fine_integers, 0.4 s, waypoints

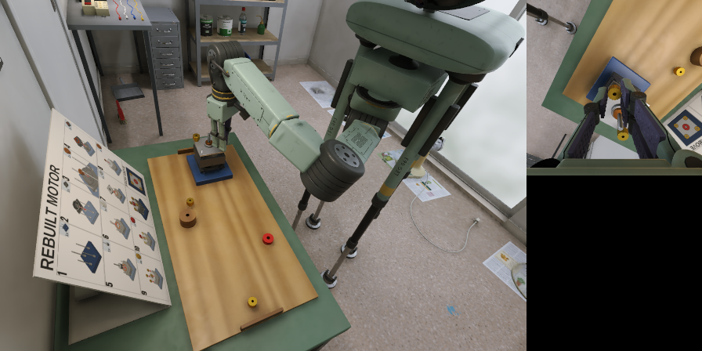R 543 -276 144, 0 0 -100, 97 22 0, 19. Base. Camera 975 207 646, -58 -42 -69, -68 72 14
54289,-27612,14360,-19543,-24569,3,1866,0,0,0

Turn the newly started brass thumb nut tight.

54317,-27635,14464,-17448,-26099,5,3384,-27,-12,-1
